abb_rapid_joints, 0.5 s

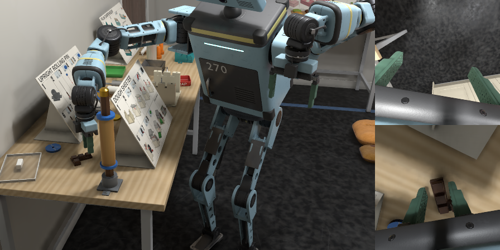R joints 117 33 -117 65 -77 67 -124, 616 -298 43, -1 0 -100, 46 89 0, 36. L joints 2 130 32 97 126 -88 26, 462 388 363, 0 0 -100, 0 100 0, 110. Torso joints 419. Base. Camera 1654 778 887, -76 -47 -45, -54 84 3
T_ROB_R: MoveAbsJ [116.6,33.1,-116.6,64.9,-76.9,67.3,-123.8], vmax, fine, tool0;
T_ROB_R: g_MoveTo 36.0;
T_ROB_L: MoveAbsJ [1.6,129.5,31.9,97.1,125.6,-87.6,25.5], vmax, fine, tool0;
T_ROB_L: g_MoveTo 110.0;
Set_torso [418.9];
Set_base [0.0,0.0,0.0];

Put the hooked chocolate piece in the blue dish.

T_ROB_R: MoveAbsJ [114.1,32.8,-116.8,64.5,-78.0,65.1,-124.0], vmax, fine, tool0;
Set_base [0.1,0.0,0.0];
